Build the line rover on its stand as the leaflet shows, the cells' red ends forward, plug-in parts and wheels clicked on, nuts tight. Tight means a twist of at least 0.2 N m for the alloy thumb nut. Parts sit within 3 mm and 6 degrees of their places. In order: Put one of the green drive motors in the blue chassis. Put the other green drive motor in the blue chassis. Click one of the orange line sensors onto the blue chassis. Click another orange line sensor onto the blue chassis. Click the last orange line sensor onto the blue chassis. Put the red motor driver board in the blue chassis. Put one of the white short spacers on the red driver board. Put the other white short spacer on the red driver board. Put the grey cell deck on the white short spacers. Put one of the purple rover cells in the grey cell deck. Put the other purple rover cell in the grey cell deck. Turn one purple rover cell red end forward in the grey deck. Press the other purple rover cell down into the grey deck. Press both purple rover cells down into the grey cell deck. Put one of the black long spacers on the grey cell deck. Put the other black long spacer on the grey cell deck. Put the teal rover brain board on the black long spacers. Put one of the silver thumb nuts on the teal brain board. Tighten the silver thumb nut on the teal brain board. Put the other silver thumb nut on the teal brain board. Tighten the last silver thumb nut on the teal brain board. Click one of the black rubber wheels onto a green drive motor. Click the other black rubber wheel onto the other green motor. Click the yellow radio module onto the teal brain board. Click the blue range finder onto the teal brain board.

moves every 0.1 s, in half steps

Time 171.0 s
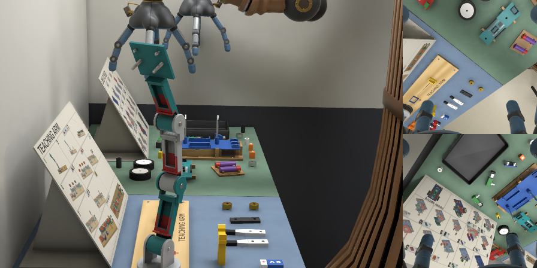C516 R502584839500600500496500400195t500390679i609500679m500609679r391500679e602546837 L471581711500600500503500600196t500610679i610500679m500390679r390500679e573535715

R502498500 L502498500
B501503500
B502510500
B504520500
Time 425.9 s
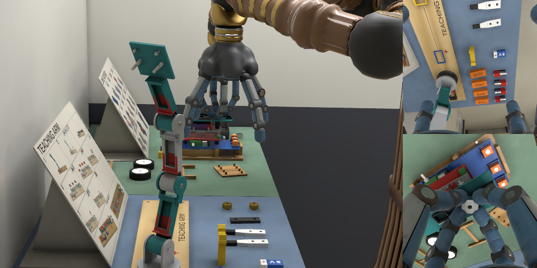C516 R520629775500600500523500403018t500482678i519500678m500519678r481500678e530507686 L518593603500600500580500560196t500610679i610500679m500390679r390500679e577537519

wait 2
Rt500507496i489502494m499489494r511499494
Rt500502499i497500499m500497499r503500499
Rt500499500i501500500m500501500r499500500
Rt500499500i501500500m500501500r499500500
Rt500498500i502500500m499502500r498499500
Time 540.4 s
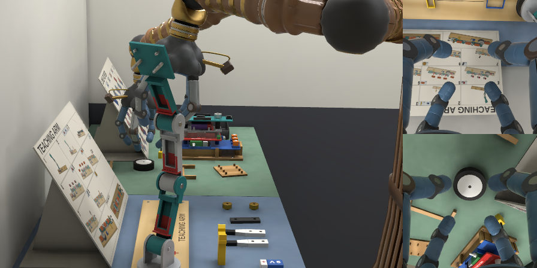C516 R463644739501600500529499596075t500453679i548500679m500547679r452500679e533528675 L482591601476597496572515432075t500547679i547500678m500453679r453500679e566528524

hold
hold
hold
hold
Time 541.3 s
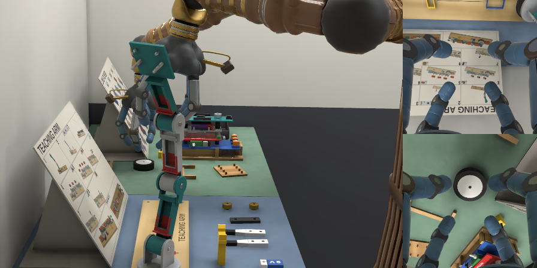C516 R463644739500600500529500596075t500453679i548500679m500547679r452500679e533528676 L483590601476597496572515432075t500547679i547500678m500453679r453500679e566528524

R500514502
R500532502
R501544504e492530510
R501546504e489530515
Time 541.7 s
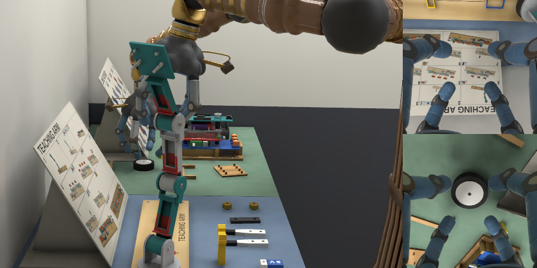C516 R463652739500600500529500596075t500453679i548500679m500547679r452500679e532532677 L483590601476597496572515432075t500547679i547500678m500453679r453500679e566528524

R502542502e490530512
R502534500 L503498504e498498500
R502524502
R503518504
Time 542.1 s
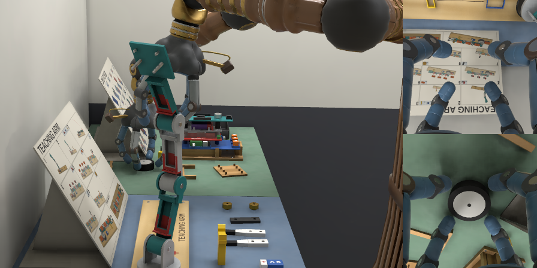C516 R463659739500600500529500596075t500453679i548500679m500547679r452500679e531537678 L483590601476597496572515432075t500547679i547500678m500453679r453500679e566527524

R503512504
R502502502
hold
Rt500502500i497500500m500496500r503500500
Rt500505500i494500500m500494500r505500500
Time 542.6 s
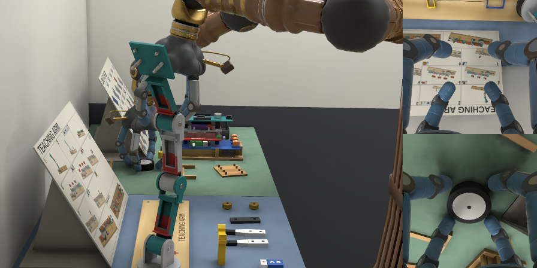C516 R463660739500600500529500596074t500453679i547500679m500546679r453500679e531538678 L483590601476597496572515432075t500547679i547500678m500453679r453500679e566527524

Rm500494500r505500500
Rt500505500i494500500m500494500r505500500
Rt500505500i494500500m500494500r505500500
Rt500505500i494500500m500494500r505500500
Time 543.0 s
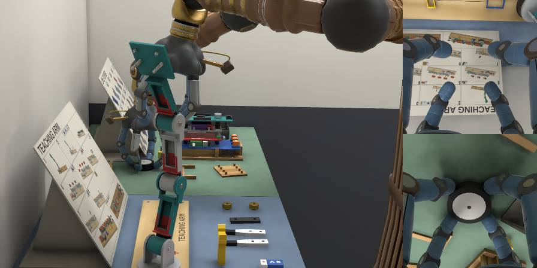C516 R463660739500600500529500596061t500459679i540500679m500540679r459500679e531538678 L483590601476597496572515432075t500547679i547500678m500453679r453500679e566527524

Rt500501500i499500500m500498500r501500500
Rt500506497i491500496m500490495r509500496
Rt500512495i483500493m500482492r518500493
Rt500516493i477500489m500476489r523500490
Ri478501490m500477490
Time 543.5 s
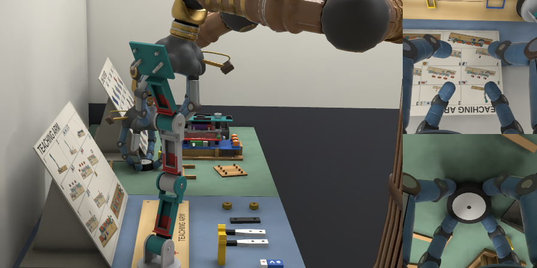C516 R463660739500600500529500596058t500460678i538499679m500538679r461500679e531538678 L482590601476597496572515432075t500547679i547500678m500453679r453500679e566527524

hold
hold
hold
R502482502 L502500520504508499500t500497500i498500501m500503500r503500500
R502466502 L500502543505518497500t500491500i493500501m500508500r509500500
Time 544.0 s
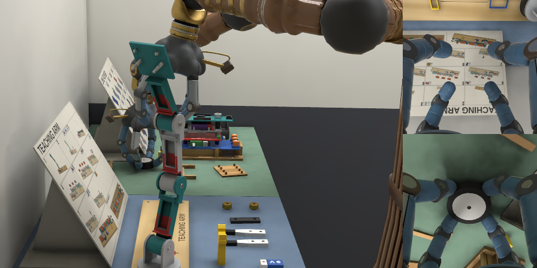C516 R463657739500600500529500596057t500461678i538500678m500538679r461500679e531537678 L483591604476597498569516429072t500545679i546500679m500454679r454500679e566528524

R502462502 L501504567509526496500t500495500i496500500m500504500r504500500
R503466504 L500506590513536495500t500495499i493500498m500507498r508500498e458526523
R503468504498500500500 L499508606518544498500t500498500i497500500m500502500r503500500e456534525
R505470503494498499500 L499508616520548500500t500495500i496500500m500504500r505500500
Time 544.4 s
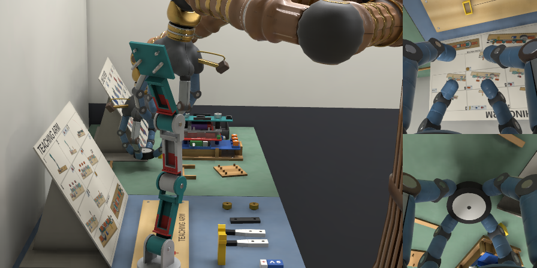C516 R463650739499600499529501596057t500461678i538500678m500538679r461500679e532532677 L483593625481597515546522414059t500539679i540500678m500460678r462500679e557533529

R507470503492498500500 L500508620521548502500i497500501m500503501
R509470504490498500500e491472514 L500510620522548506500t500499500i499500500m500501500r502500500e449558541
R515460505482496500500e482454530 L500510620524548507500t500494498i490500497m500509497r510500497e455556540
R524452509473492499500 L500510620524548509500t500499500i498500500m500502500r501500500e456560544
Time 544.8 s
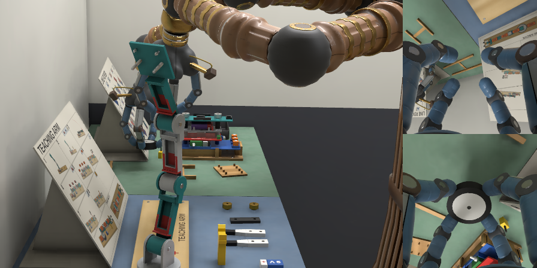C516 R466642739499599488526512596057t500461678i538500678m500538679r461500679e530524680 L483595652488592537511538408048t500534678i534500678m500466677r468500678e546544537

R531448512464490501500 L500510620525546513500t500500501e460570547
R535448513454488503500 L500512620526544515500t500503501r496500501e465572548
R535452513450488504500 L500512622526544519500e468572551
R538458515450488504500 L500512622529542521500e470574555
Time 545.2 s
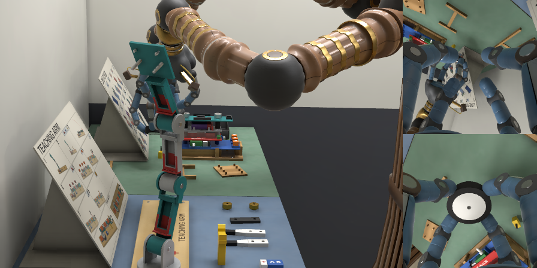C516 R473631740498590456516544588057t500461678i538500678m500538679r461500679e523511696 L483597679494582557475554419052t500536679i535500679m500465679r465500679e538558549

R537460513450488506500e460508586 L500512620529540523500e473574558
R539460511448490506500e463526581 L499512618528538525500e476574564
R540464508449490508500e464522593 L499512618528536527500e479574568
R536470509451490508500e468518596 L499514616530534529500e484572571
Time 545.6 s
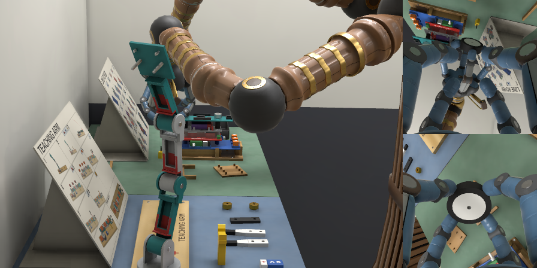C516 R481623740497568427506574568057t500461678i538500678m500538679r461500679e516511713 L483600706500568573444561444052t500536679i535500679m500465679r465500679e532573563

R527482505462494506500 L501518606528528527500e489566566
R518494500476496503500 L502520589521520522500
R511498496488498502500 L501522563515512515500
L501520536510506508500
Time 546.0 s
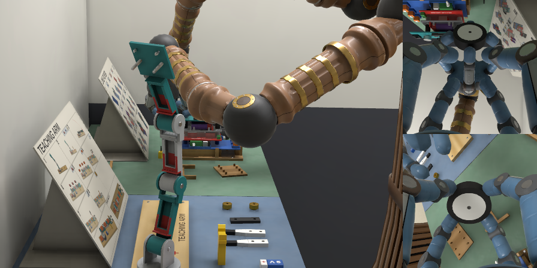C516 R484621740497556417501583556057t500461678i538500678m500538679r461500679e514514723 L483605724504557582429559462052t500536679i535500679m500465679r465500679e530584576

L503512516
R502498500
hold
hold
hold
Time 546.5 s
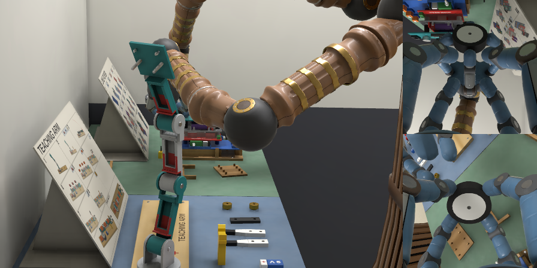C516 R484621740497556417502583556057t500461678i538500678m500538679r461500679e514514724 L483606725503556583428559463052t500536679i535500679m500465679r465500679e530586577

hold
R504498497 L502498498
hold
L502498498
Ri479500491
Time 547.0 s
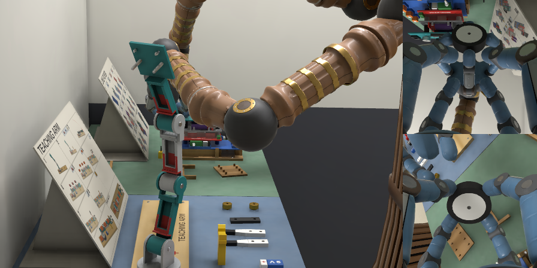C516 R484621740497556417502583556057t500461678i538500678m500538679r461500679e514514723 L483606725503556583428559463052t500536679i535500679m500465679r465500679e530586577

hold
hold
L504512511500500502500
L507524523
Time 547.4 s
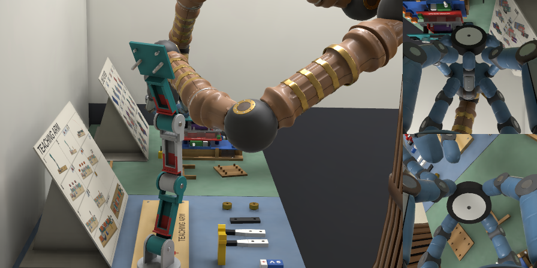C516 R484621740497556417502583556057t500461678i538500678m500538679r461500678e514514723 L483608727503556583428559463052t500536679i535500679m500465679r465500679e531587578

L506530527e495512524
L505532525e496510521
L505530524e498512521
L504524518
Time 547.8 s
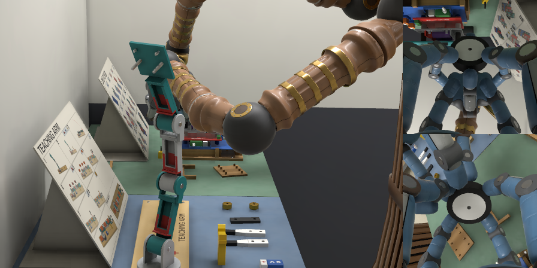C516 R484621740497556417502583556057t500461678i538500678m500538679r461500678e514514723 L484614732503556583428559463052t500536679i535500679m500465679r465500679e530590582

L503520514
L504516511
L503508505
hold
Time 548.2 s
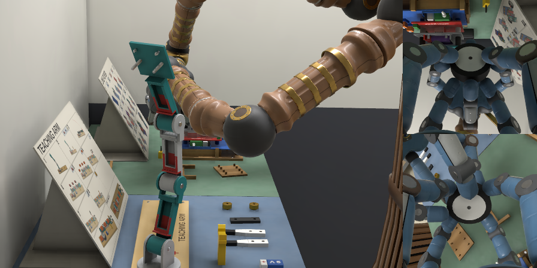C516 R484621740497556417502583556057t500461678i538500678m500538679r461500678e514514723 L484617734503556583428559463052t500536679i535500679m500465679r465500679e530592584

L502498500
Lt500495500i495500500m500504500r504500500
hold
Lt500495500i495500500m500505500r504500500
Lt500495500i495500500m500505500r505500500
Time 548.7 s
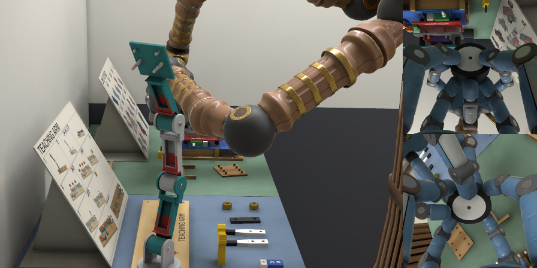C516 R484621740497556417502583556057t500461678i538500678m500538679r461500678e514514723 L484617734503556583428559463042t500531679i530500679m500469679r469500679e530592584

Lt500495500i495500500m500505500
Lt500495500i495500500m500505500r505500500
Lt500499500i498500500m500501500r501500500
Lt500498499i496500498m500503498r503500498
hold
Li497499498
Lm501502499
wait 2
Rt500508497i489500496m499489496r511499496
Rt500501500i499500500m500499500r501500500
Rt500499500i501500500m500501500r499500500 Li497498499r502502499
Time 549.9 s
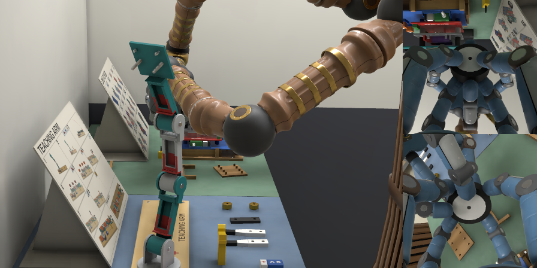C516 R484621740497556417502583556059t500460679i539500679m500538679r460500679e514514723 L484617734503556583428558463036t500527679i528501679m500472679r472499678e530591584

Rt500499500i501500500m500501500r499500500
Rt500498500i502500500m500502500r498500500
Rt500498500i502500500m500502500r498500500
Rt500494500i507500500m500508500r494500500
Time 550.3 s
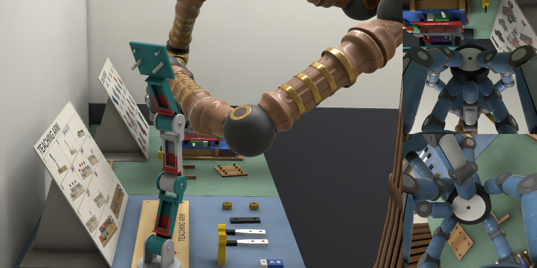C516 R484621740497556417502583556064t500457679i541500679m500541679r458500679e514514723 L484617734503556583428558463036t500527679i527500679m500472678r472500678e530591584

Rt500495500m500507500
Rt500497500
hold
hold
hold
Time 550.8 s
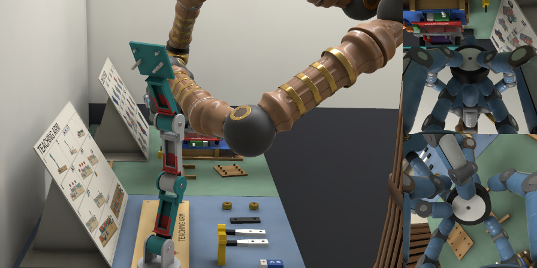C516 R484621740497556417502583556075t500452679i547500679m500547679r452500679e514514723 L484617734503556583428559463036t500527679i527500679m500472678r472500678e530592584

R502486518
R502472540
R504460558502500500500e495488538
R502454569506502499500e498480539 L502496500
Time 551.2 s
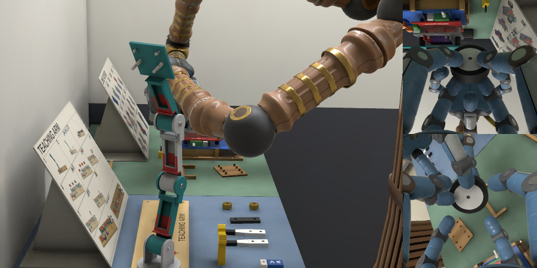C516 R484616748497556417502583556075t500452679i547500679m500547679r452500679e513511728 L484617734503556583428559463036t500527679i527500679m500472678r472500678e530592584

R496450580518506496500e502474522 L503488495
R492446589533512493500e509464496 L504480491498500500500
R489442596548518494500e515460473 L510490498492500500500
R484442601556524495500e518466456 L518506509485500499500i499499499r501500500
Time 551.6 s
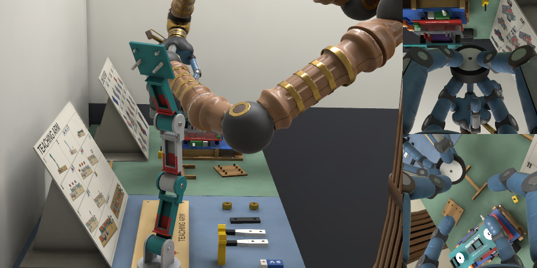C516 R482605768493574433511567573075t500453679i547500679m500548679r452500679e516503728 L484615733503558581428557461036t500527679i527500679m500472678r472500678e529589583

R482442604558528496500e520474445 L525526523477500498500
R481444606561530500500e518486439 L530542537469500500500
R483448606562530502500e516502438 L535554544465498501500
R481452600558530505500e512520438 L536560548464498501500t500498499
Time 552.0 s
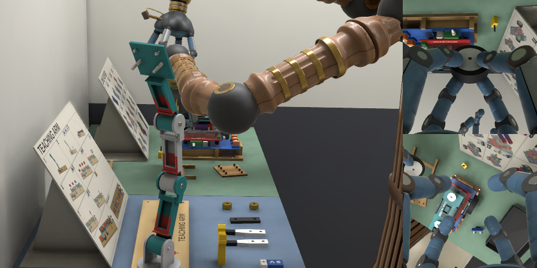C516 R478593793484595474531530590075t500453679i547500679m500548679r452500679e519498716 L491625740503574567428548450035t500527679i527500678m500472678r472500678e521580593

R485462587551528508500e507532445 L536560548463498499500
R488476570542522508500e505538452 L534560546463498499500
R493496546530514506500e500538469 L533560540467498500500m501502499
R497510525517508505500 L529554535472498502500
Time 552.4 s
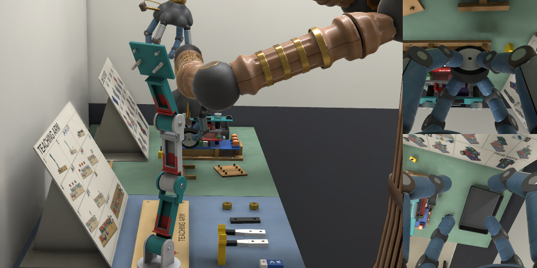C516 R475588810478597506545505589075t500453679i547500679m500548679r452500679e520504707 L498640749502589545429533438035t500526679i527500678m500472678r472500678e514574614

R500510510509504502500 L521544524480498502500r502501499
R502502502504502501500 L513530514488498502500
L507514505
hold
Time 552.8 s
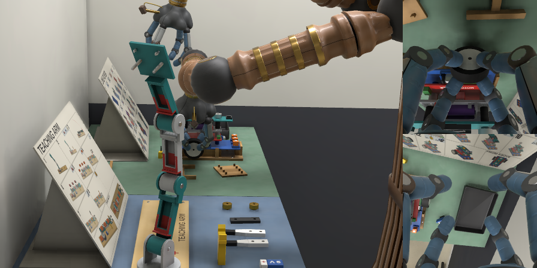C516 R475590812478597510547502588075t500453679i547500679m500548679r452500679e520506706 L501647753501594535430526434034t500526679i527500678m500473678r472500678e513573624

hold
R502498498
L502498498
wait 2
L504498497
hold
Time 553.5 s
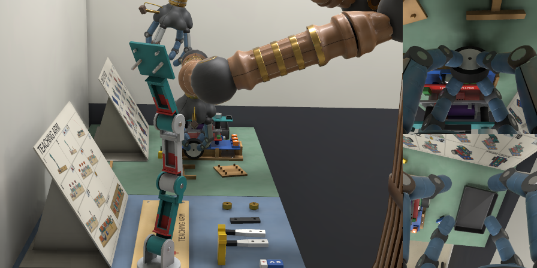C516 R475590812478597510547502588075t500453679i547500679m500548679r452500679e520506706 L501647753501593536430526434034t500526679i527500678m500473678r472500678e513573624

hold
L502498498
hold
L502498500496500501500
L503494505490498502500
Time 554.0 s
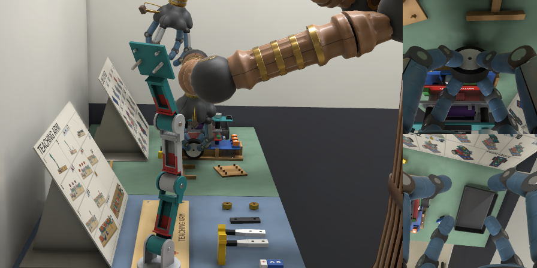C516 R475590812478597510547502588075t500453679i547500679m500548679r452500679e520506706 L501647753500594534430524433034t500526679i527500678m500473678r472500678e513573625

L502494510490498502500
L504496509494498501500
L503498504
L503496504e498494509
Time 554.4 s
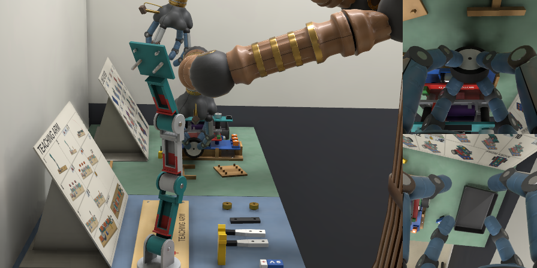C516 R475590812478597510547502588075t500453679i547500679m500548679r452500679e520506706 L501647755499595530430521431034t500526679i527500678m500473678r472500678e512570630

L501496504e498492509
L501498504
L503500504
L503498504
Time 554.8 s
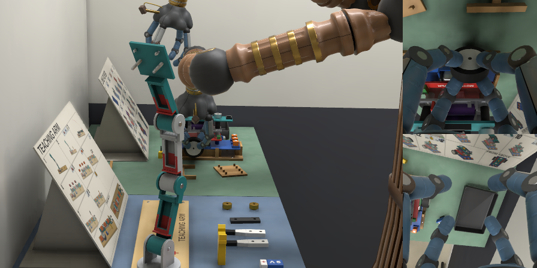C516 R475590812478597510547502588075t500453679i547500679m500548679r452500679e520506706 L501647756499595530430521431034t500526679i527500678m500473678r472500678e512569631

L502498502
L502498500
hold
hold
L502498502
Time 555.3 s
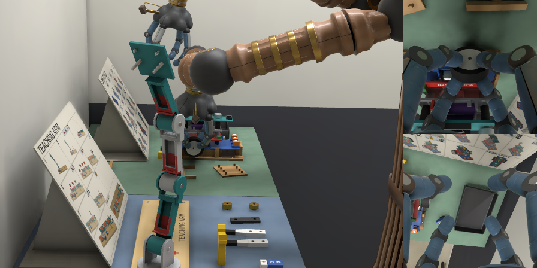C516 R475590812478597510547502588075t500453679i547500679m500548679r452500679e520506706 L501647756499595530430521431034t500526679i527500678m500473678r472500678e512569632

L503498504i499499500m499502500
L503498504
Lm500501500r501500500
Lt500499500i499500500m501500500
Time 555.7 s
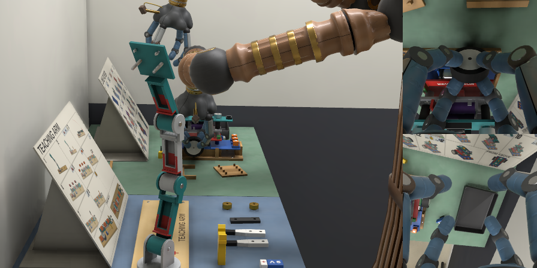C516 R475590812478597510547502588075t500453679i547500679m500548679r452500679e520506706 L501647757499595530430521431034t500526679i527500679m499473678r472500678e512569633

Lt500501500i501500500m501499500r499500500
Lt500502500i502500500m501498500r498500500
hold
hold
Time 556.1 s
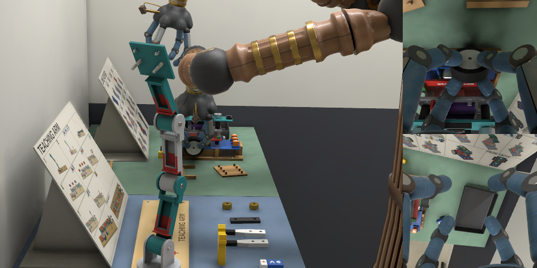C516 R475590812478597510547502588075t500452679i547500679m500548679r452500679e520506706 L501647757499595530430521431037t500528679i528500679m500471678r470500678e512569633

Lr501500500
Lm500501500
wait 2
L503480495
L502464491
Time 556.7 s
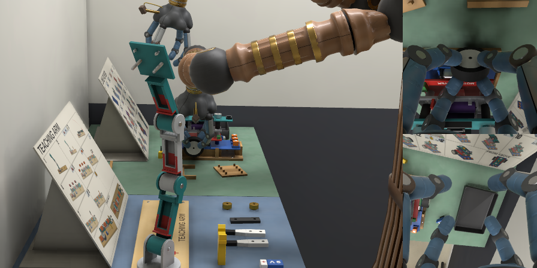C516 R475590812478597510547502588075t500453679i547500679m500548679r452500679e520506706 L501645757499595530430521431037t500528679i529500679m500472678r471500678e512569632

L501462485504500499500t500502500m500499500
L502470481508500498500t500498500i498500500m500502500r501500500
L502486471514502499500t500496500i496500500m500504500r503500500
L503502465520502500500i496500500
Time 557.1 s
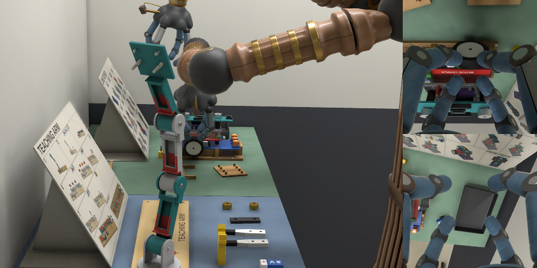C516 R475590812478597510547502588075t500453679i547500679m500548679r452500679e520506706 L501639753500593536430525433034t500527679i527500679m500473679r472500678e512569624

L502512461525500501500t500495500i495500500m500504500r504500500e521544414
L503516463527500501500t500496500i495500500m500504500r504500500
L505522473527500501500t500496500i495500500m500504500
L504530481527500501500t500495500i495500500m500505500r504500500
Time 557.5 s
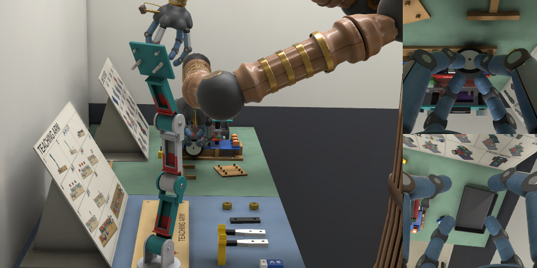C516 R475590812478597510547502588075t500453679i547500679m500548679r452500679e520506706 L501643746499585553430537439024t500521679i522500679m500478679r477500678e517580606

L505532493522500500500i495500500m500505500r504500500
L502534502518500500500t500495500i495500500m500505500r504500501
L501534504516500501500t500495500i495500500m500505500r504500500
L500528502515500501500t500495500i494500500m500505500r505500500
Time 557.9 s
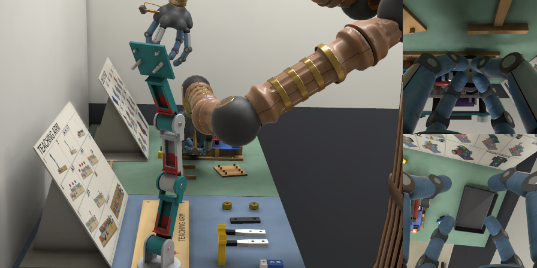C516 R475590812478597510547502588075t500453679i547500679m500548679r452500679e520506706 L501650747500576565430546446013t500515679i516500679m500483679r481500679e525592599

L502514502t500495500i494500500m500505500r505500500
Lt500495500i494500500m500505500r505500500
Lt500495500i493500499m500506500r505500500
Lt500494500m500506500r506500500
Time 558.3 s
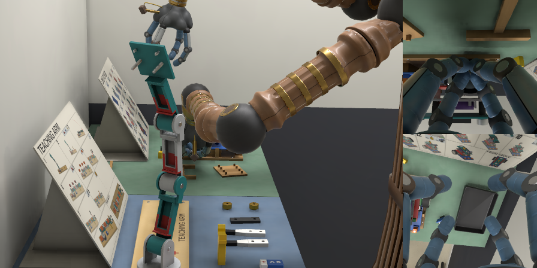C516 R475590812478597510547502588075t500453679i547500679m500548679r452500679e520506706 L501652747500574568430548447004t500511680i512500681m500488680r486500680e527594598

Lt500495499m500507499r506500499
Lr508500499
L503500505t500494497i491501496m500508496r507500497
L504500518i490501495m500509495r507500496
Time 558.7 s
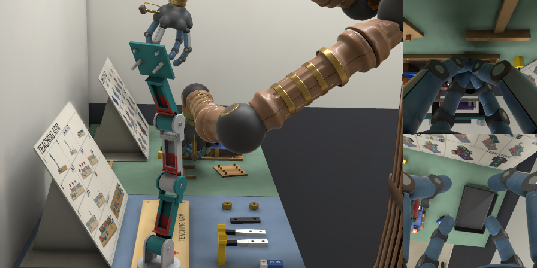C516 R475590812478597510547502588075t500453679i547500679m500548679r452500679e520506706 L501652747500574568430548447001t500510681i512499681m500489682r488500682e527594599

L502500522i491501496
L502498518i491500496
L503496514i491500495e493494514
L502496512e492492512
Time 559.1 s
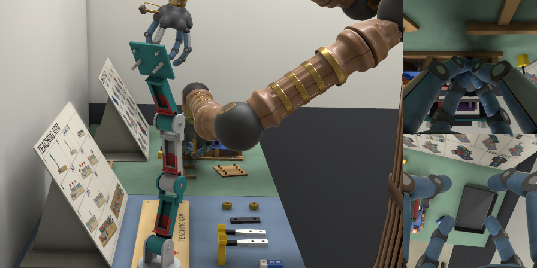C516 R475590812478597510547502588075t500453679i547500679m500548679r452500679e520506706 L501652752500574567430548447000t500510681i512499682m500490681r488500680e526594603

L502496510m500507496
Lt500494496
hold
Li491500495m499508495r506499496
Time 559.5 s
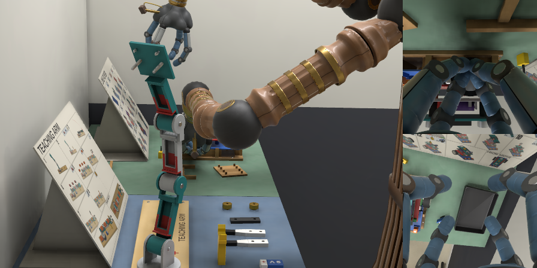C516 R475590812478597510547502588075t500453679i547500679m500548679r452500679e520506705 L501652752499574567430548447000t500510680i512500681m500490681r488501680e525593603

Lm498508495r506498496
R503504493502494500500t500506500i494500500m500494500r506500500 L503494495i491500495
R504514481504484499500t500511500i488500500m500488500r512500500 L503484475t500494496i491501495m498507496r505498497
R505526464507470496500t500512500i488500500m500487500r512500500 L501470447498498498500t500495497
